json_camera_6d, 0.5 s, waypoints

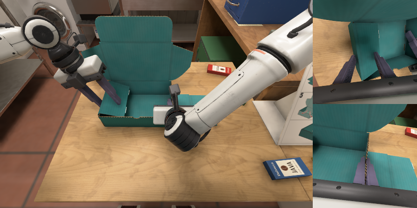R 57 -6 555, 1 -27 96, 100 1 0, 2. L -165 -6 500, 33 59 74, 94 -21 -25, 56. Base. Head 0 52. Camera 456, 0 -62 -78
{"right": {"position": [0.057, -0.006, 0.555], "rotation": [0.009, -0.963, -0.269, 1.000, 0.010, -0.004], "gripper": 0.002}, "left": {"position": [-0.165, -0.006, 0.500], "rotation": [-0.007, -0.783, 0.622, 0.945, -0.209, -0.252], "gripper": 0.056}, "base": [0.000, 0.000, 0.000], "head": [0.001, 0.902]}

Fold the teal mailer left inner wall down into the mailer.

{"right": {"position": [0.056, -0.006, 0.555], "rotation": [0.015, -0.964, -0.267, 1.000, 0.015, 0.001], "gripper": 0.000}, "left": {"position": [-0.168, 0.005, 0.514], "rotation": [-0.008, -0.781, 0.625, 0.984, -0.118, -0.134], "gripper": 0.043}, "base": [0.000, 0.000, 0.000], "head": [0.000, 0.901]}
